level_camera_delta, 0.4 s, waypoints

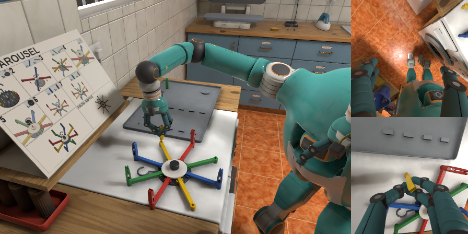R -58 518 717, 13 99 4, 98 -12 -18, 0, tips 0 -8 144, 12 11 147, -12 -2 142. L 326 383 354, 0 100 0, -51 0 86, 126, tips 0 75 145, 12 -74 147, -12 -74 147. Base. Camera 589, 0 54 84, 100 1 0

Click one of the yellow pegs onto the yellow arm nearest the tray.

R497513500501501500500t500518490i500476488m500493496 L500500500 B500500500
